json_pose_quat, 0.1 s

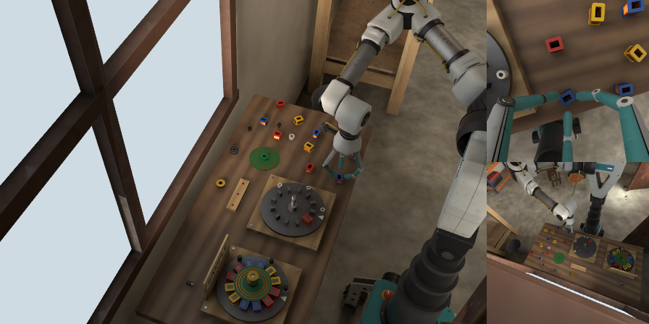R 371 -132 46, 3 -8 -100, -65 -76 4, 32, tips 0 -22 199, 19 11 199, -20 11 199. Base. Camera 147 951 1386, 30 -56 -77, -89 -46 0
{"arm": {"position": [0.371, -0.132, 0.046], "rotation": [0.033, 0.937, -0.346, 0.026], "gripper": 0.032, "thumb": [0.000, -0.022, 0.199], "index": [0.019, 0.011, 0.199], "middle": [-0.020, 0.011, 0.199]}, "base": [0.000, 0.000, 0.000]}

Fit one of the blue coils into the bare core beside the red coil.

{"arm": {"position": [0.371, -0.131, 0.039], "rotation": [0.035, 0.939, -0.342, 0.030], "gripper": 0.036, "thumb": [0.000, -0.025, 0.199], "index": [0.022, 0.013, 0.199], "middle": [-0.022, 0.012, 0.199]}}
